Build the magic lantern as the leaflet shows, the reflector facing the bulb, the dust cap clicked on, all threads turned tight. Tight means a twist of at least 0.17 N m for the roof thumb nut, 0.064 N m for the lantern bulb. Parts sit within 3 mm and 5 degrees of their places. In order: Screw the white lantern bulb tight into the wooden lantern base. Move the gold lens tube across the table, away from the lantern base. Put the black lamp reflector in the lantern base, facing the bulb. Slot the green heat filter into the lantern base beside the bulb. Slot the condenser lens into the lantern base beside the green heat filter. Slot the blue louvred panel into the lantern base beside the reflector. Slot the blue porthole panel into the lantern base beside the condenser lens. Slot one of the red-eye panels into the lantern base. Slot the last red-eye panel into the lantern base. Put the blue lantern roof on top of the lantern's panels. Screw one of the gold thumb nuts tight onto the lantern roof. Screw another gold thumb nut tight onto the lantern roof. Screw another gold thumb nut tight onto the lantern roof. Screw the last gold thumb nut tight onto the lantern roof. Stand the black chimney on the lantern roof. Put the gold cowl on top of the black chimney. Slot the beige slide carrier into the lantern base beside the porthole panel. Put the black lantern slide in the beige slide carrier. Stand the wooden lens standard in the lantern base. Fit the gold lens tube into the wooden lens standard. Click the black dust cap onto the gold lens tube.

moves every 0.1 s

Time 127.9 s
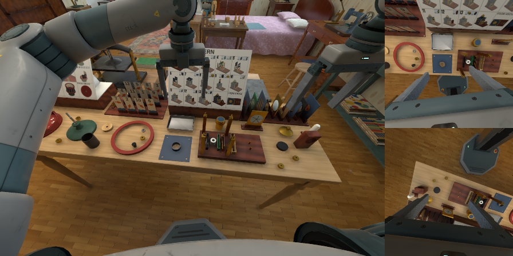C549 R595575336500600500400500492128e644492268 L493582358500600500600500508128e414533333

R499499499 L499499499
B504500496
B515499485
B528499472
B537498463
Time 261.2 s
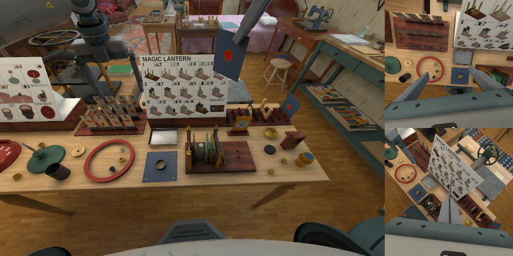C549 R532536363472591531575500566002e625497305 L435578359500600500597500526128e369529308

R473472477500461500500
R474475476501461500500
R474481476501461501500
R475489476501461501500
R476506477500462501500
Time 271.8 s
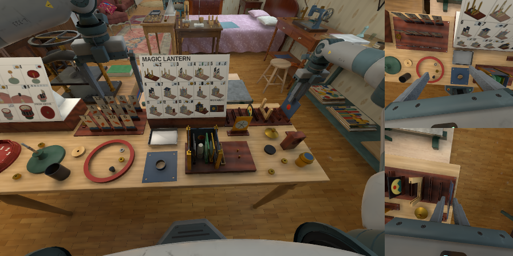C549 R640624405499600499600501504024e630547321 L435578358500600500597500526128e369529308

hold
hold
R499499498500500500476
hold
hold
hold
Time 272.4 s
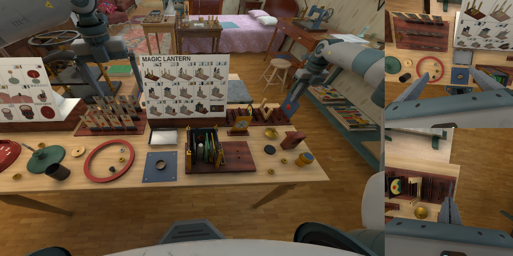C549 R640624405500600500600500504002e630547321 L435578359500600500597500526128e369529308

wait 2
R499492499
R499485499
R498473499
R497462498e496482500
R493448495501498500500e500474497
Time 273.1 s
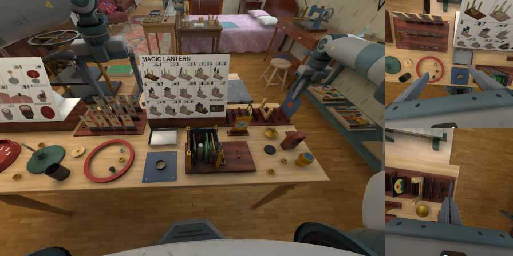C549 R640618405500600499600500504002e630544320 L435578358500600500597500526128e369529307

R487439490500496500500e502468492
R473444480500491500500
R460456471500486500500
R447469462500482500500
R439476457500479500500
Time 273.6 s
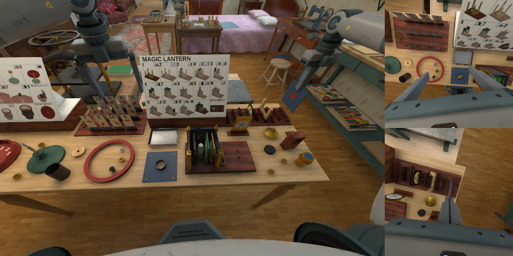C549 R630600398500600500599500516002e636533312 L435578358500600500597500526128e369529308

R434479454499477501500
R432480453499476501500
R431480452499476501500e507489488
R431480452499476501500e503488492
R431480451499476500500e499486496
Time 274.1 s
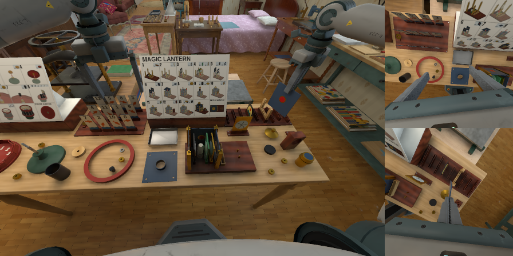C549 R604592381500600501589499546002e642529304 L435578359500600500597500526128e369529308

R431481452499476500500
R431481452499476500500
R431481452499476501500
R431481452499476501500
R431481452499476501500e479481516
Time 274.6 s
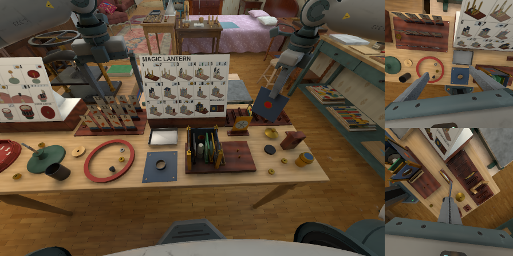C549 R577585362501600501569499572002e640524305 L435578359500600500597500526128e369529308

R431481452499476500500e475478519
R431481452499476500500e470475521
R430482452499476501500e466476523
R430481452499476501500e461475525
R431481452499476501500e457475526
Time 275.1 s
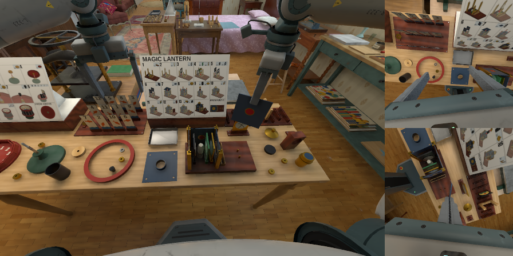C549 R551578344501600501543499590002e629514312 L435578359500600500597500526128e369529308

R431481452499476500500e451473527
R431482452499476501500e446473526
R431482452499476501500e441472524
R434491454499477501500
R438503457499478501500
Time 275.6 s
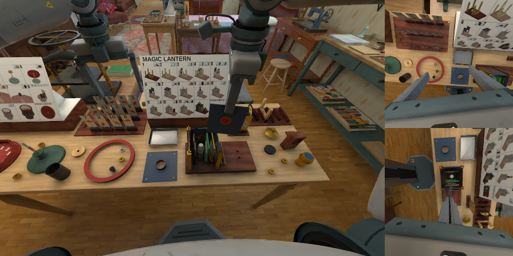C549 R525571327501600501512499599002e609502321 L435578359500600500597500526128e370529308

R452518466499483501500
R469528478
R484527488500495501500
hold
hold
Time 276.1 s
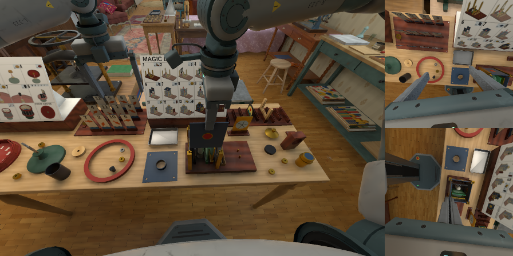C549 R512579318501600501497499600002e596503328 L436578359500600500597500526128e370529308

hold
hold
hold
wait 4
R502500499
hold
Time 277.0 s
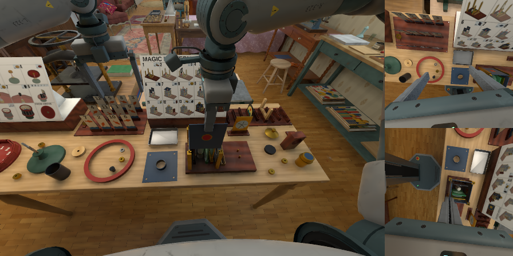C549 R512580318500600501497499600002e595504329 L435578359500600500597500526128e370529308

hold
hold
R501499499
hold
hold
R501499499
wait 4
R500504499
R500509499499500500500
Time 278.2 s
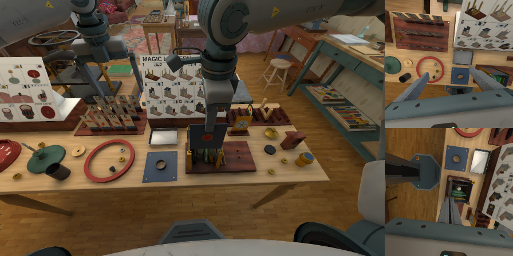C549 R513580318500600501497499600002e596504329 L435578359500600500597500526128e370529308

R500514499e498507505
R500514499
R501512498
R501509498
R501509499
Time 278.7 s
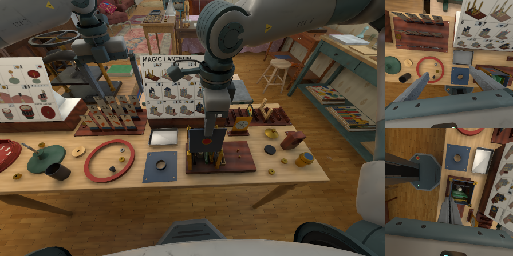C549 R513586318500600500497500600002e595506330 L435578359500600500597500526128e370529308

R500509499
R500507499
hold
hold
hold
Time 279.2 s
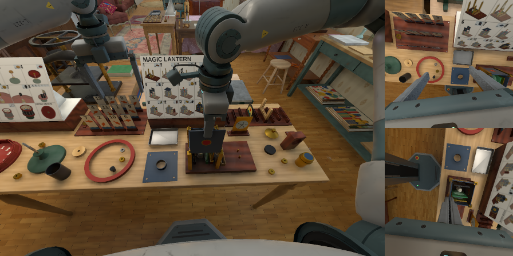C549 R512588318501600500497500600003e595507331 L436579359501600500597499526128e370530308

hold
R502499499
R502494498
R502493499
hold
R501497499
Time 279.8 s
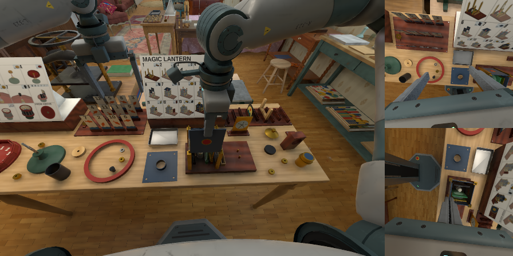C549 R512586318500600500497500600002e595507331 L435578359500600500597500526128e370529308

R501501499
R501505499
R501508499
hold
hold
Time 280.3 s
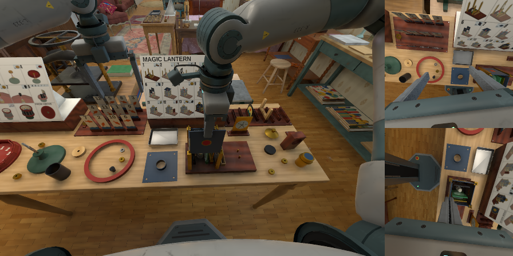C549 R512588318500600500497500600002e595508331 L436578359500600500597500526128e370529308

hold
hold
R501513499
R501527499
R501539499e494523512
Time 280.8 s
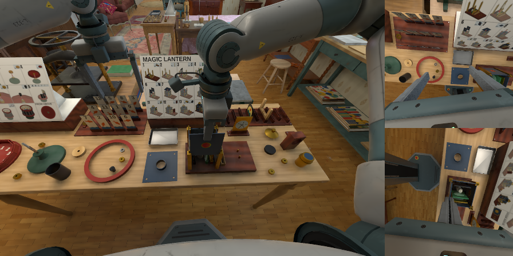C549 R512593318500600500497500600002e595510333 L435578359500600500597500526128e370529308

R501544499e493526513
R501546499e493528513
R501547498e492530513
R501546498
R501545499
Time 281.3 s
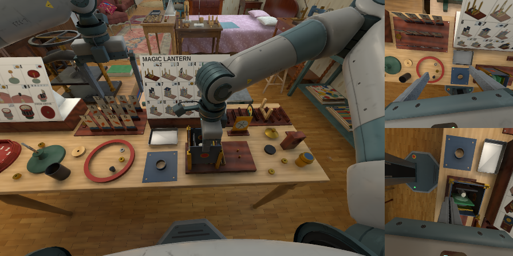C549 R512612318499600500497500600002e592521337 L435578359500600500597500526128e370529308

R501538499
R501529499
R500517498
R500508498
hold
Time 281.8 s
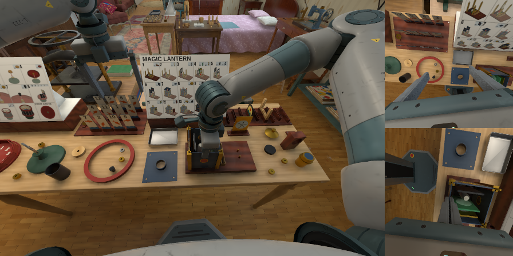C549 R512621318500600500497500600002e591529340 L435578359500600500597500526128e370529308

hold
hold
R500501499500500499510
R500501499500500499508
hold
hold
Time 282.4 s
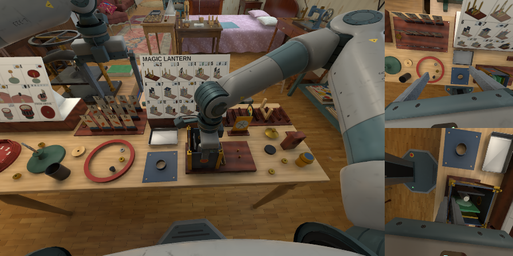C549 R512621318500600500497500600010e590529340 L435578359500600500597500526128e370529308

hold
hold
R501484499
R499467499e504477493
R488451500e495465492
